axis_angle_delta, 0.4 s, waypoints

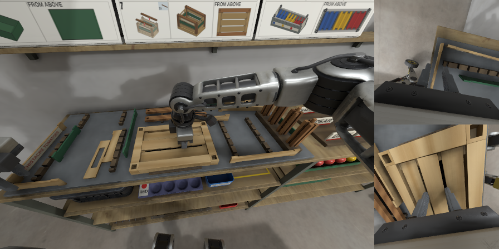R 418 45 49, 15 3 -99, -97 -21 -16, 40. L 221 486 75, -4 19 -98, 98 19 0, 29. Base. Camera 121 7 425, 71 6 -70, 8 -100 0

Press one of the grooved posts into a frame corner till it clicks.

right position: 0.0 0.0 0.7; rotation: 0.49 0.57 -0.67 0.1; gripper: 5.4
left position: 0.0 0.0 0.0
base: 0.0 0.0 0.0
